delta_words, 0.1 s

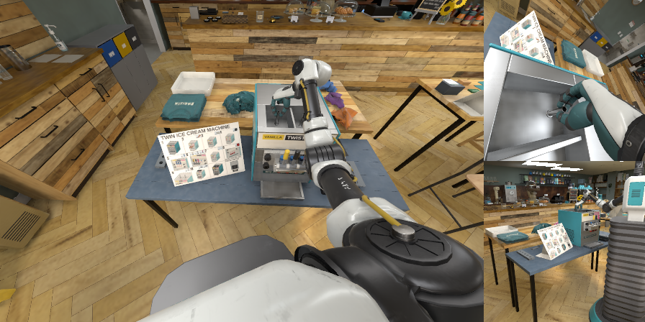R 168 446 631, 4 100 5, -84 0 54, 5, tips 16 35 124, 24 56 125, 6 54 125, -10 43 56, -22 42 51. Base. Head -20 52. Camera 1544, 0 79 62, 100 0 0

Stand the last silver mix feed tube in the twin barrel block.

R down 3 close 5t499513495i499497499m499490495r500500500l501499501 B500500500
